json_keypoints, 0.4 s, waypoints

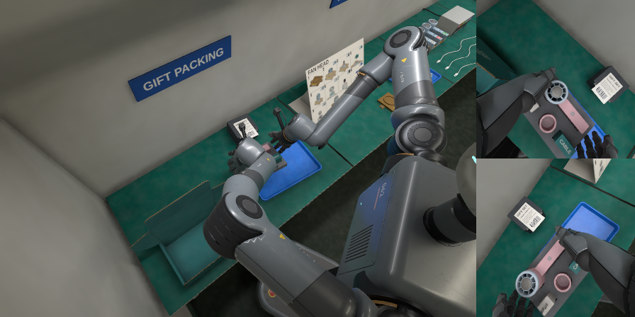R 462 -252 994, 55 52 -65, -16 -70 -70, 28, tips 58 103 74, 33 143 97, 6 152 102, -22 144 97. L 491 -209 995, -24 -72 -66, -56 -45 69, 29, tips 58 -103 74, 33 -143 96, 6 -154 101, -22 -145 97. Base. Camera 324 271 1838, 21 -45 -87, -89 -46 2
{"right": {"points": [396.1, -314.6, 1072.1, 465.9, -234.9, 1010.8, 458.3, -268.5, 977.3], "thumb": [58.2, 102.9, 73.8], "index": [33.3, 142.5, 96.8], "middle": [5.6, 152.4, 101.7], "ring": [-21.9, 144.1, 97.2]}, "left": {"points": [519.1, -122.6, 1073.7, 476.8, -219.5, 1011.9, 504.3, -197.6, 978.1], "thumb": [57.7, -103.0, 74.0], "index": [33.4, -143.0, 96.5], "middle": [5.6, -153.6, 101.0], "ring": [-21.9, -144.7, 96.6]}, "base": [0.0, 0.0, 0.000]}

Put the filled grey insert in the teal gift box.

{"right": {"points": [396.8, -310.4, 1073.0, 467.2, -229.8, 1013.9, 460.6, -261.9, 980.7], "thumb": [58.4, 102.9, 73.8], "index": [32.9, 141.8, 97.4], "middle": [5.6, 150.2, 104.5], "ring": [-20.9, 133.3, 107.6]}, "left": {"points": [516.2, -126.9, 1073.0, 472.7, -224.5, 1013.3, 499.7, -203.5, 978.9], "index": [33.5, -143.2, 96.3], "middle": [5.6, -152.1, 101.6], "ring": [-19.9, -131.4, 109.5]}, "base": [-11.4, 0.0, 0.000]}
